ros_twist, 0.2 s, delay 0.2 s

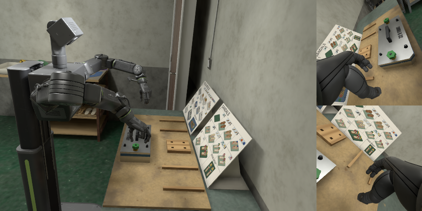R 445 -187 195, 0 -1 -100, 100 0 0, 47, tips 12 9 105, 20 69 105, 5 69 105, -8 34 56, -18 33 50. L 445 312 194, 0 0 -100, -50 87 0, 47, tips 13 -9 104, 20 -69 105, 5 -69 105, -8 -34 55, -18 -33 50. Base. Camera 486 -1098 714, 4 93 -36, 100 -2 6

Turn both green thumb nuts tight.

finished: true
